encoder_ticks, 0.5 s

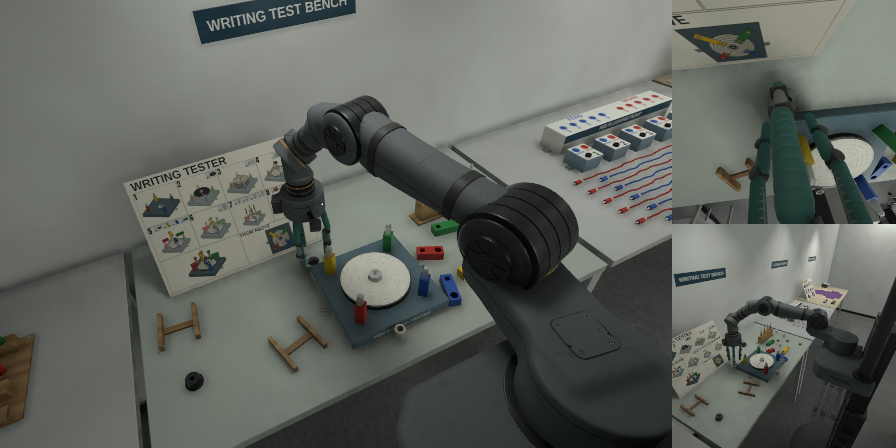R joints 9 -23 77 54 -16 58 -40, 688 92 52, 0 0 -100, 62 -78 0, 65. Torso joints 862. Base. Camera -23 296 786, 70 -27 -66, -42 -90 -7
2155,1781,2921,2657,1869,2711,1593,65,862,0,0,2048

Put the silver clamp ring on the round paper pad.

2145,1796,2973,2626,1877,2685,1595,65,862,0,0,2048
